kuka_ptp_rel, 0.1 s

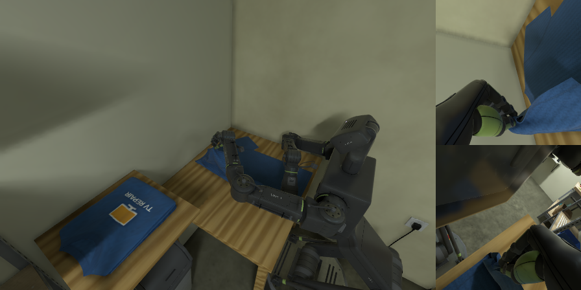R joints 72 18 -72 134 85 -74 0, 199 54 888, 0 0 -100, -37 93 -1, 0, tips 13 39 125, 22 46 124, 2 49 126, -13 47 122, -28 49 109. L joints 96 15 -84 65 80 -50 -32, 676 -4 987, 55 13 -82, -27 96 -3, 0, tips 13 -42 125, 22 -52 126, 2 -50 126, -13 -48 122, -28 -49 110. Torso joints 312. Base. Camera 106 793 1745, 46 -65 -60, -83 -56 -2

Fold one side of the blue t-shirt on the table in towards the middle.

R: PTP_REL {A1 0.26, A2 -1.16, A3 -0.21, A4 -0.64, A5 -0.35, A6 -0.03, A7 0.57}
R: GRIP(0.6)
L: PTP_REL {A1 0.22, A2 1.33, A3 0.62, A4 -0.15, A5 1.11, A6 -0.83, A7 -1.98}
L: GRIP(0.1)
